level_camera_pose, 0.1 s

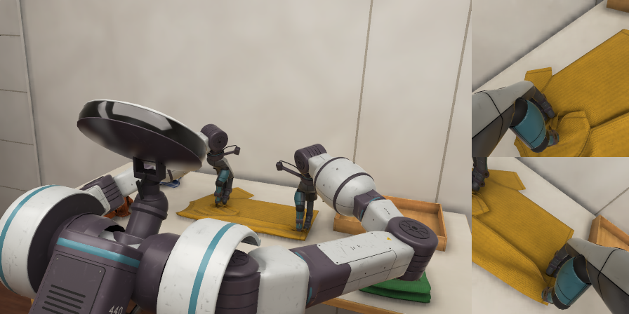R 239 649 1324, -13 93 -35, 33 37 87, 32, tips 21 31 153, 30 83 155, 6 84 154. L -42 645 1527, -13 93 -35, -33 -38 -87, 32, tips 21 -31 153, 30 -83 155, 6 -84 154. Base. Camera 1487, 1 30 96, 100 -3 0
R560662581487593465533537587032t500500500i500500500m500500500 L489661632487593465467462413032t500500500i500500500m500500500 B500500500

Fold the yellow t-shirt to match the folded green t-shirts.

R560662581487593465533537587033i501501500 L490661632487593465467463413032t500499500i500498500m500499500
